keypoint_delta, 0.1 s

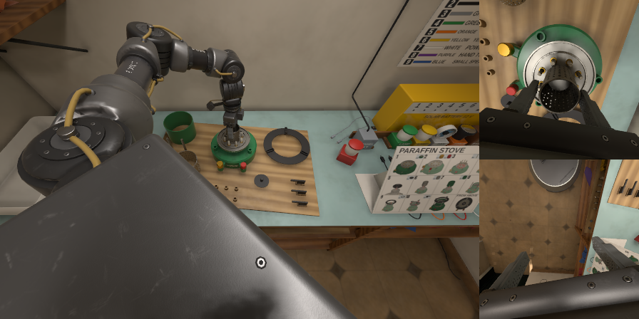R 423 337 -25, 0 100 0, -31 0 95, 110. L -29 614 582, 0 100 0, 22 0 97, 69. Base. Head 43 56. Camera 781, 0 83 57, 100 0 0

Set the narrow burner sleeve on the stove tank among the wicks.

R500500500 L500500500501500507499500494 B500500500
